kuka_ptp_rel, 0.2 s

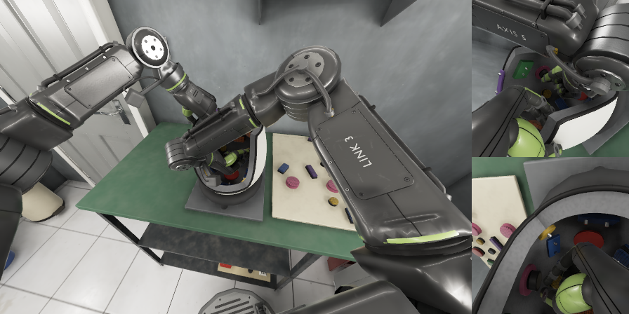R joints 116 -1 -127 94 88 -102 -29, 474 -148 163, 39 -92 5, 4 -3 -100, 0, tips 15 38 124, 17 57 125, 7 43 73, -10 40 64, -21 39 58. L joints 100 15 -73 72 105 -83 -67, 531 -20 249, 42 1 -91, 46 86 23, 26, tips 10 -22 123, 23 -63 125, 4 -63 125, -10 -43 56, -22 -41 51. Torso joints 440. Base. Camera 105 -18 510, 71 -18 -68, -24 -97 0

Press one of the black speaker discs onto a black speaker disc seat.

R: PTP_REL {A1 -0.02, A2 -0.02, A3 -0.02, A4 -0.06, A5 -0.01, A6 0.01, A7 -0.04}
L: PTP_REL {A1 -0.01, A2 -0.02, A3 0.00, A4 -0.07, A5 0.00, A6 -0.01, A7 -0.05}
L: GRIP(11.1)
L: SET_index({index_x -0.5, index_y 3.1, index_z -1.8})
L: SET_middle({middle_x -0.2, middle_y -1.2, middle_z 1.9})
